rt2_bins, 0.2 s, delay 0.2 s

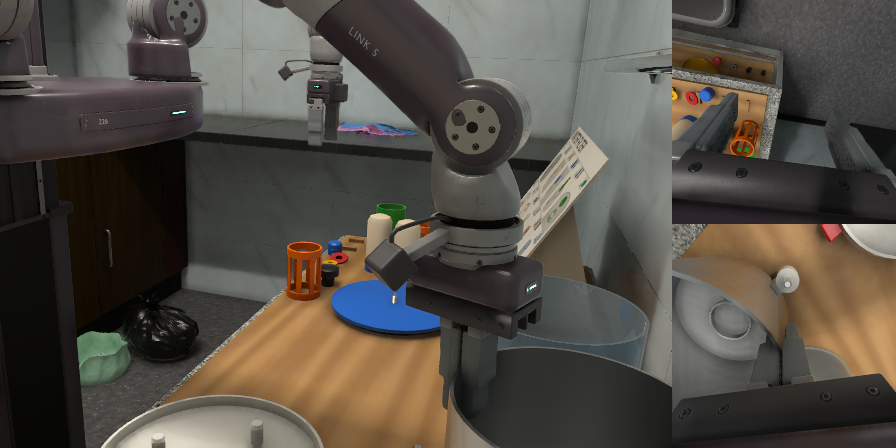R 621 -257 112, 5 0 -100, -89 44 -4, 7. L 239 500 215, 0 0 -100, 0 100 0, 94. Base. Camera 636 -704 375, -28 92 -27, 95 30 4

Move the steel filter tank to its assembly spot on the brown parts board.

0 128 128 135 128 128 128 255 128 128 128 128 128 128 0 128 128 128
